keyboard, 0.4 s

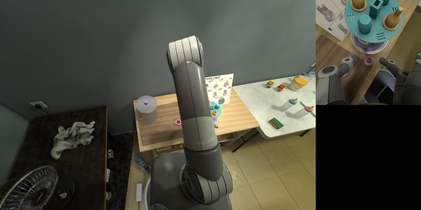R 313 857 469, 38 87 30, 67 -4 -74, 63, tips 0 -44 176, 30 125 157, 0 42 178, -30 123 159. Camera 1034, 0 82 57, 100 0 0

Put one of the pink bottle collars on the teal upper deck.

> d2 f62 s9 e16
